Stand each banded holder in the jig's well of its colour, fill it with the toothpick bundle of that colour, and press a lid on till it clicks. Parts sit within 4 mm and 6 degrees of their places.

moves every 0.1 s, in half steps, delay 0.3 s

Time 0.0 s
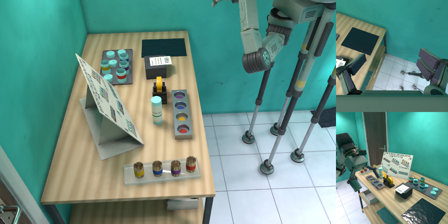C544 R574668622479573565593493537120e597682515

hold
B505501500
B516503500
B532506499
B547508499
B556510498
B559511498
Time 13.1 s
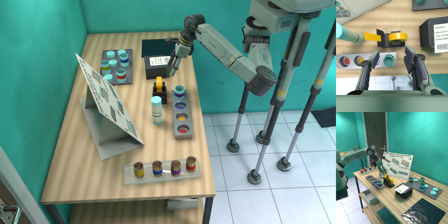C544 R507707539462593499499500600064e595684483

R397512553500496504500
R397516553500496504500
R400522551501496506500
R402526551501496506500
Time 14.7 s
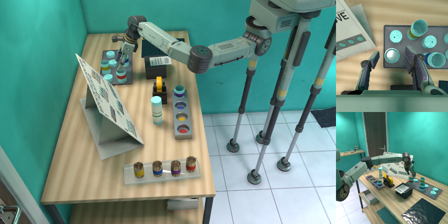C544 R441726572456590495490500599064e537683518

hold
R500514500
R500530500
R500546500
R500550500
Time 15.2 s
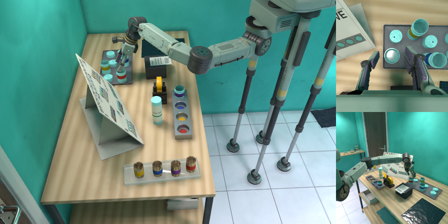C544 R441726571456590495490500599064e537684518

R502546499
R500532500500500500475
R500516500
R500504500
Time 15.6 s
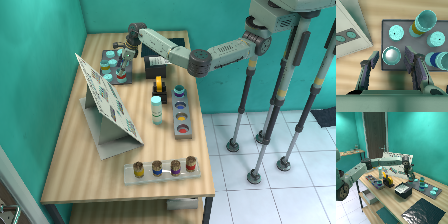C544 R441735571456590495490500599064e537687517

hold
hold
hold
R499484498
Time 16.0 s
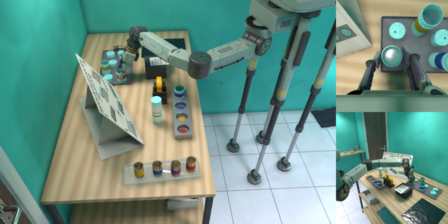C544 R441739571456590495490500599049e537689517

R501468497
R505440487
R511422472500498500500
R523416446500492500500e528468471
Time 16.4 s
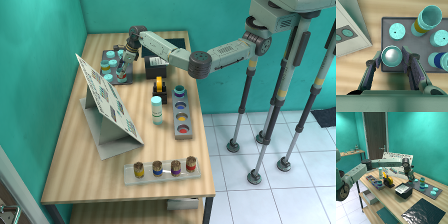C544 R441738571456590495490500599048e537689517

R531428427500488500500
R538444410500486500500
R541454402499484498500
R542458401499484498500
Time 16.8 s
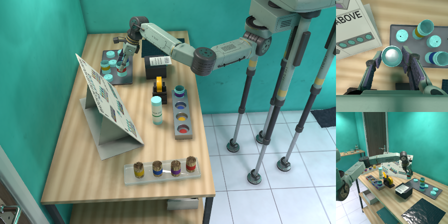C544 R444721564456590494486500599048e541683514

R542458399501486497500
R543460398500486500500
R547462401500486500500
R551464401500484500500
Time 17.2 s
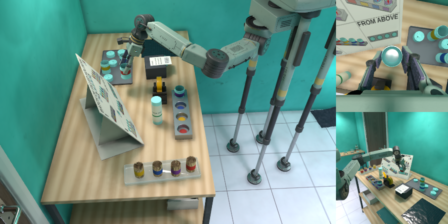C544 R453712544457590489476500597048e552678504

R555468404499486498500
R559470402499486498500
R560472405499486498500
R564474408500484500500e568500471
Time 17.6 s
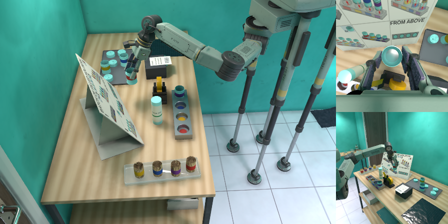C544 R462705527458590486468500595048e565675495

R568476408500484500500
R573480408500486500500
R573482413499486498500
R576484414501486497500
